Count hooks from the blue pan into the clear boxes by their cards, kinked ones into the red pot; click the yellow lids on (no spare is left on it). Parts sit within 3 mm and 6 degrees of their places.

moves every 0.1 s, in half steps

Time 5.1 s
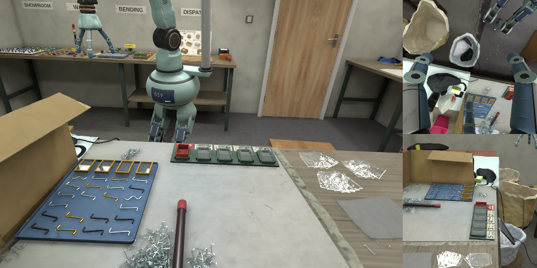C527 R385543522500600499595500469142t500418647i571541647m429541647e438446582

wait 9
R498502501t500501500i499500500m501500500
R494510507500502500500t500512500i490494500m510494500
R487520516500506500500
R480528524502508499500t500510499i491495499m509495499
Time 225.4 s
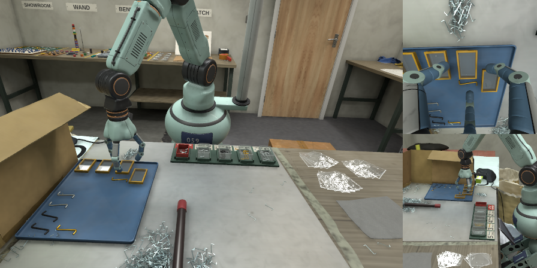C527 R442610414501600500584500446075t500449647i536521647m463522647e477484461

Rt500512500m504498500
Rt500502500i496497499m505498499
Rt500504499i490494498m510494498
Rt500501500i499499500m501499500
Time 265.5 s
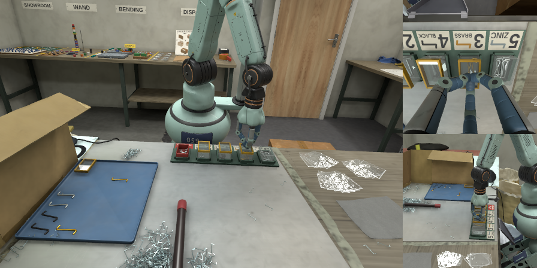C527 R547607442500600500585500448000t500497646i505504646m495504646e514472477

R499504498m540475451
R499492498
R500482500
R500484500
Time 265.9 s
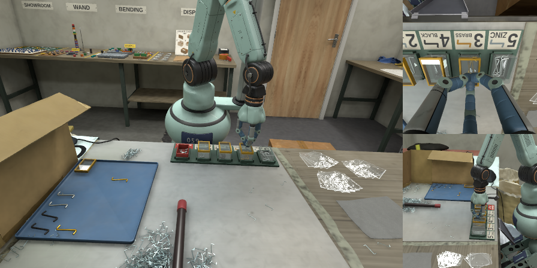C527 R547605442500600500585500448000t500497646i505504646m495504646e513471479

R500492500
hold
R500500500
R497498499t500535469i459475451m540476452
R486490497499498498500t500521481i471482469m528483470
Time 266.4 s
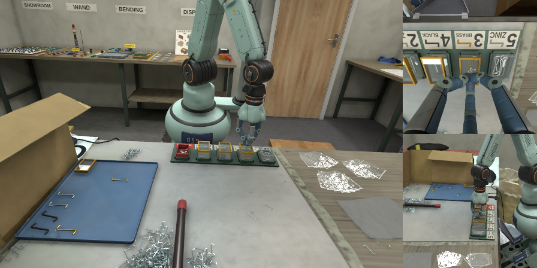C527 R547604442500600500585500448000t500497646i505504646m495504646e512471480

R466482493t500491497i500499494m499500494
R435486485500496500500t500471501i527515501m474515501
R403496477500492500500t500467502i529518503m471518503
R383502472500492500500t500473503m475515504
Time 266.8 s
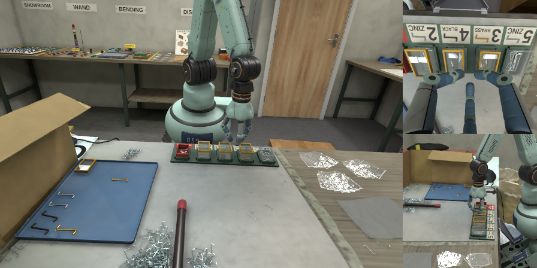C527 R533601438501600500587499451036t500473646i522514646m478513646e506469484

R374502470500492500500i512507501
R369504469500492500500t500496500m496502500
R368504467500490500500
R366504466501490502500t500501500
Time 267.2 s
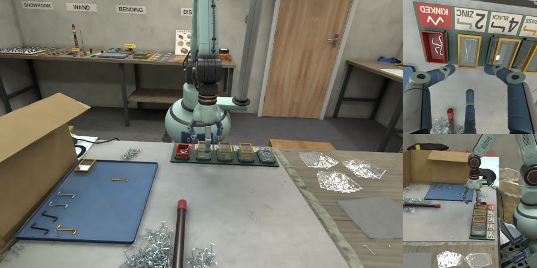C527 R505602431502600500590498457063t500460647i533521647m466520647e501469482

R366504466499492503500i500499500
R368504467498492501500i500499499m501499500
R366502466498490501500
R364502467499490503500
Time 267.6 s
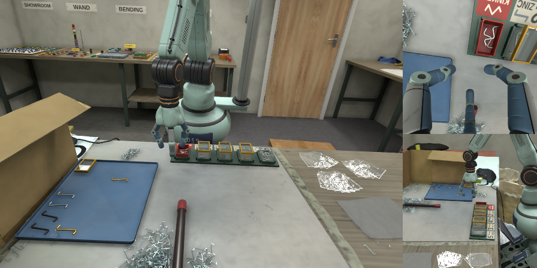C527 R479602425503600500593497462061t500461647i533520647m467520647e493472475

R368504467499492503500
R368508467501492502500
R368510467501490502500
R383516470498492501500
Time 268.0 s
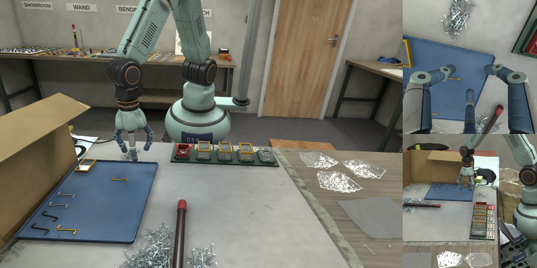C527 R450603418503600500595497469061t500461647i533520646m467519647e481479466

R402522475498494501500
R429522481
R455516487501496502500
R478508494
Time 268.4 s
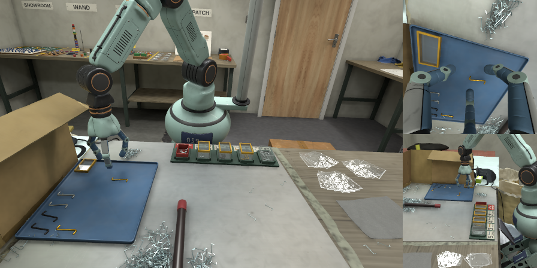C527 R430608412503600500596497473061t500461647i533520646m467519647e471486461

hold
hold
hold
hold
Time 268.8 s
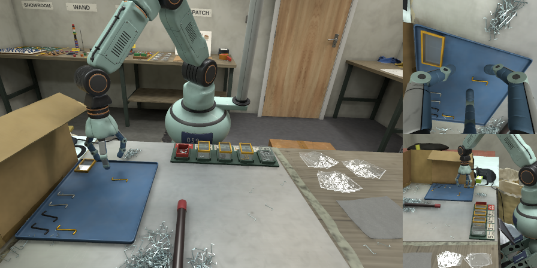C527 R429608412503600500596497474061t500461647i533520646m467519647e471487460

Rt500488500i510506500m489506500
Rt500477500i520512500m479512500
Rt500467500i529517500m470517500
Rt500470500i530517500m471517499
